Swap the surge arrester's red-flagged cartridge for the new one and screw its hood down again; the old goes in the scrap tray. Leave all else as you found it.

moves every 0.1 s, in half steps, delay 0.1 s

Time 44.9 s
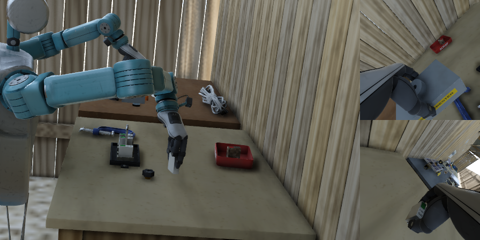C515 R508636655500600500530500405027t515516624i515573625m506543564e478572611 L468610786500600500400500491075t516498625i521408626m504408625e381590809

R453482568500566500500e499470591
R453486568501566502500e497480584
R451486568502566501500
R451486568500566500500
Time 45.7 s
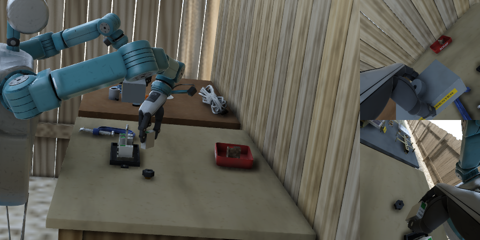C515 R487630685500600500438499422027t515516624i515573625m506544563e477567642 L468610786500600500400500491075t516498625i521408626m504408625e381590809

R453498568500566500500
R453502568502566501500
R453506568502566501500 Lt501465496
R457520561502564501500
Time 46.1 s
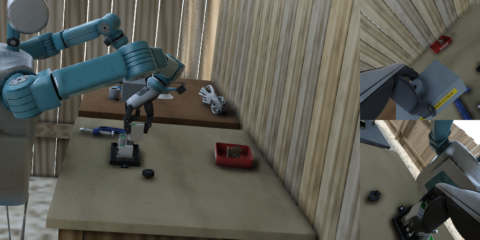C515 R477630700500600500409500460027t515516624i515573625m506544563e477568648 L468610786500600500400500491075t516498625i521408626m504408625e381590809

R464536550500556500500
R480550528500536500500
R492552508
R500544500
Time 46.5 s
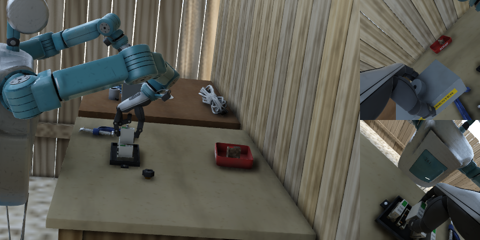C515 R471638708499600499400499492027t515516624i515573625m506544563e477570650 L468610786500600500400500491075t516498625i521408626m504408625e381590809

R501528498
R501514498
hold
hold
